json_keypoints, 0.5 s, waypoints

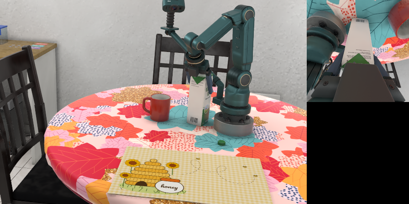R 66 -121 139, -47 -16 -87, 33 -94 0, 65. Camera 1133 880 586, -60 -72 -33, -78 62 5
{"arm": {"points": [122.0, -100.7, 242.8, 51.6, -80.2, 138.6, 79.9, -160.8, 138.7]}}

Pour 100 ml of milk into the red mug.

{"arm": {"points": [135.8, -116.8, 312.5, 65.8, -100.6, 208.4, 93.9, -175.3, 208.4]}}
